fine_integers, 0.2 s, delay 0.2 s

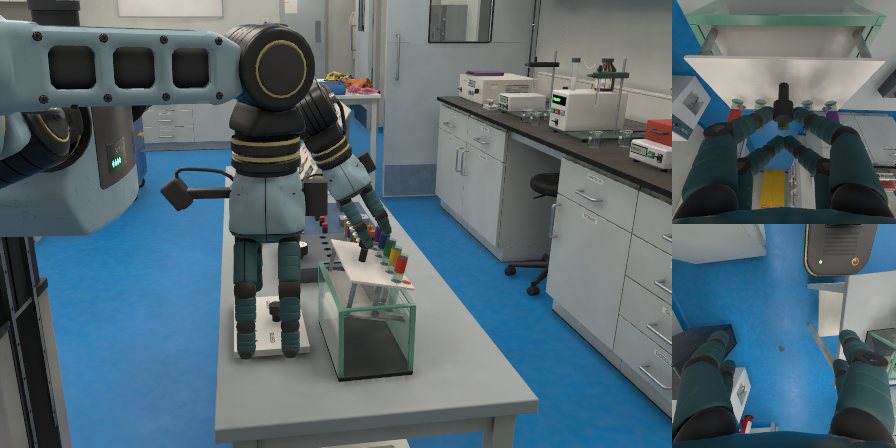R 350 -383 279, 0 0 -100, 0 100 0, 112, tips 19 -66 131, 19 66 131, -19 66 131, -19 -66 131. L 501 27 209, 47 4 -88, -11 99 -2, 16, tips 18 15 130, 19 -17 131, -19 -5 130, -19 6 130. Base. Camera 375 -918 540, 6 95 -32, 100 -7 0
34974,-38337,27857,-7,-31397,-33,11170,1858,-6584,13116,1857,6569,13122,-1857,6569,13122,-1857,-6569,13122,50063,2685,20850,-1464,26477,128,1571,1822,1494,13042,1857,-1697,13063,-1857,-513,12992,-1857,561,13026,0,0,0

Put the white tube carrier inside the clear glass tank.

34959,-38364,27857,-7,-31410,-19,11170,1858,-6583,13117,1857,6567,13123,-1857,6566,13123,-1857,-6567,13123,48862,2546,20648,-1418,25840,173,88,1818,246,12556,1857,111,12277,-1857,1163,12111,-1857,-1107,12123,-2,1,0
